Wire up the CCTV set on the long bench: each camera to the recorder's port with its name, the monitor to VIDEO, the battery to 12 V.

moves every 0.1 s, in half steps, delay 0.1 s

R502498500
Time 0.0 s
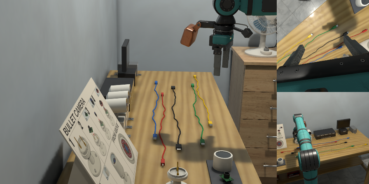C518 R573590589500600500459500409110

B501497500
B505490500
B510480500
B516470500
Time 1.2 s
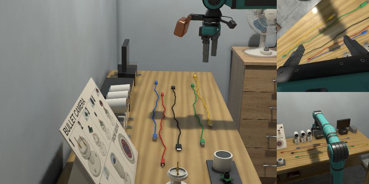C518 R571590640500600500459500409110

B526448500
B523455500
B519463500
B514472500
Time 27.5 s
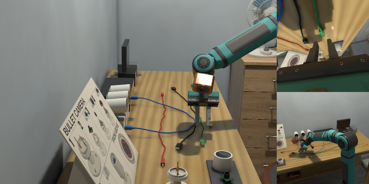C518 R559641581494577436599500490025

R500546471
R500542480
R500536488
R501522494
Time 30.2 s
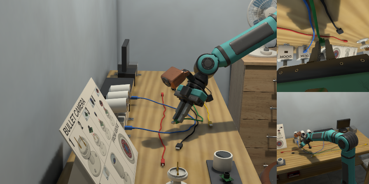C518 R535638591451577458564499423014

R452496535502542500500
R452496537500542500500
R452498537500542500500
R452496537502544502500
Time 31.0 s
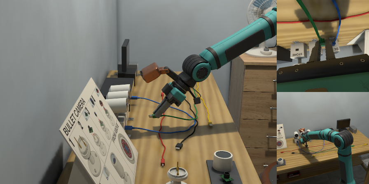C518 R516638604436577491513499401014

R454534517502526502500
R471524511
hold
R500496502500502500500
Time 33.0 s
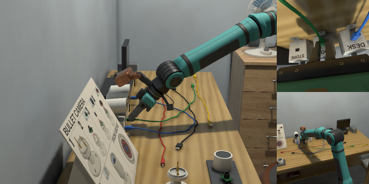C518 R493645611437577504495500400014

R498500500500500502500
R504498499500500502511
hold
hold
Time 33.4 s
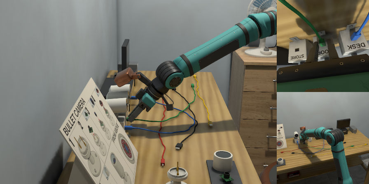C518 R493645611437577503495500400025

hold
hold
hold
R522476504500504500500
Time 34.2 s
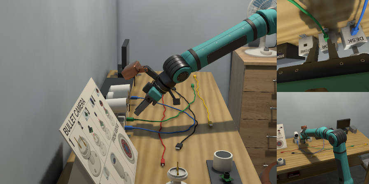C518 R501638615437577509485500401025

R571478604500538500500
R565492613500538500500
R562498617500538500500
R562500617500538498500
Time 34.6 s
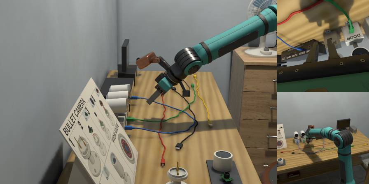C518 R514634634440577523462499407025

R562500617500538498500
R562498617502538498500
R562500617502538500500
R562498617502538500500
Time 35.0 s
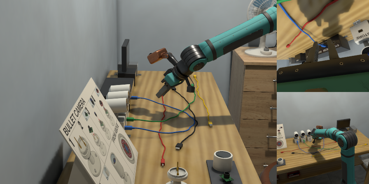C518 R525634656448577537441499419025

R564500617500538498500
R564500617500538498500
R564500617500538498500
R564500615502538500500
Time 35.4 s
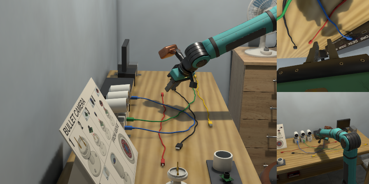C518 R537635678459577548424499436025

R562498615502538500500
R564500615502538498500
R564500615500538498500
R564500615500538498500
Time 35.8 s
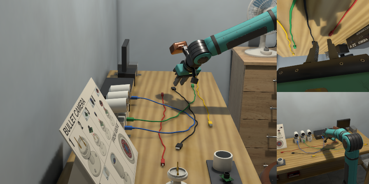C518 R548635699471577557410499456025

R565500613500538500500
R565500613502538498500
R565500613502538498500
R563504613500540498500
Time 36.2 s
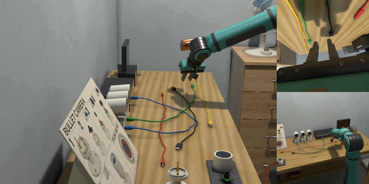C518 R560635720486577562402499479025

R560510608500538500500
R547516591500534500500
R531520568502528498500
R515514536
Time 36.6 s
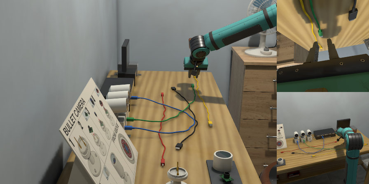C518 R570637739500578563400499502025

R507508516500508498500
R504500503500502500500
hold
R500498498
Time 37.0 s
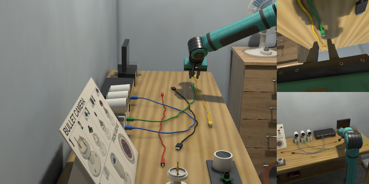C518 R571639742504577563400500507025

hold
hold
R500498498
hold
R500498498
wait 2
R502514513
R501532525
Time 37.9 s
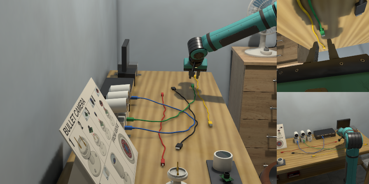C518 R571639742504577563400500507025

R502546531
R503546527
R504542519
R502536511
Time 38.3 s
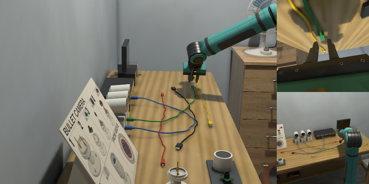C518 R571647747505577563400500507025

R501520504
hold
hold
R502498500500498500475
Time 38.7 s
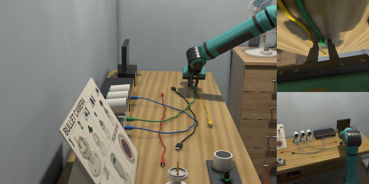C518 R571652748504577563400500507025

hold
R502498500500500500500
hold
hold
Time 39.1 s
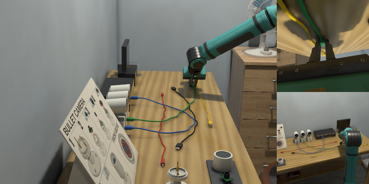C518 R571652748504577563400500507014

hold
R503468495500492500500
R502440490500484500500
R491424476500472500500
R473434460500464500500
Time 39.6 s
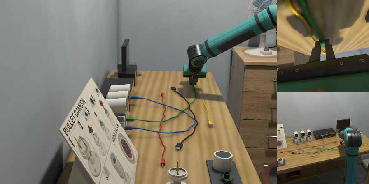C518 R571647748502577563400500502014

R455458448500458500500
R447478440500456502500
R443492439500454502500
R440496435500454502500
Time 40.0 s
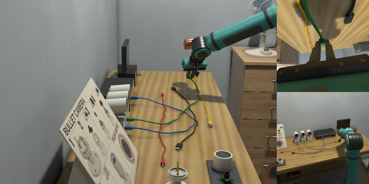C518 R564638739486577562403501477014

R440498435500454502500
R438498434500456502500
R440498435500456502500
R440498433498456502500
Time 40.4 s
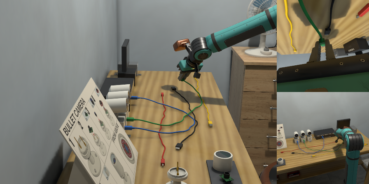C518 R552638727468577556413501450014

R442498433498454502500
R442498433498454502500
R440498433500454500500
R440498433500456500500
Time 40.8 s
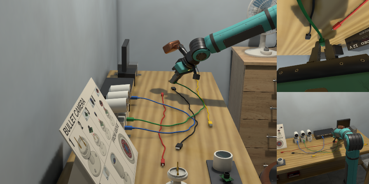C518 R541638714454577544431500427014

R442498433500456502500
R443498431498456502500
R442500433498454502500
R442502433498454502500
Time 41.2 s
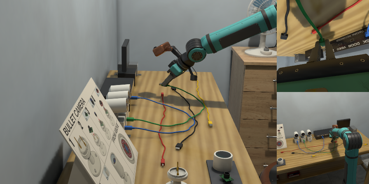C518 R530637702443577529455501411014

R437508436498454502500
R434518442498458502500
R437532457500464500500
R446536475500474500500
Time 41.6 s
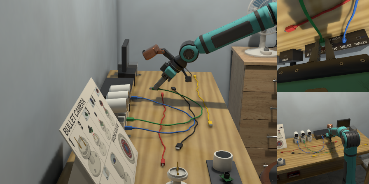C518 R518639690437577511482500402014

R467526489498484500500
R486512497498494502500
hold
hold
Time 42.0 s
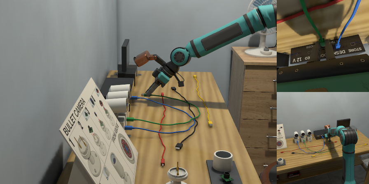C518 R510645687437577503495500400014

hold
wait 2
R504496501
hold
hold
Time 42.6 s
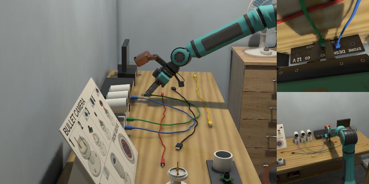C518 R511645686436577503495500400014

hold
R482496511
R463496519
R453498521500500498500
R456498514
